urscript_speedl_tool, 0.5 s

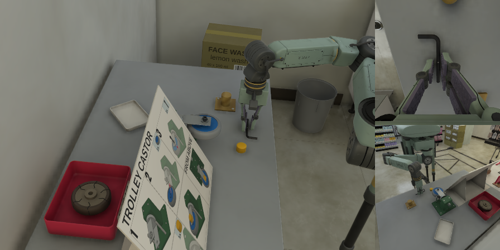R 220 815 1014, 0 100 0, -99 0 15, 13. Base. Camera 1653, 2 63 78, 100 -3 0

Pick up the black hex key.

speedl(in_tool([0.000, 0.001, 0.001, 0.00, -0.01, 0.00]), a=5)
rq_move(255)
set_base([0.000, 0.000, 0.000])
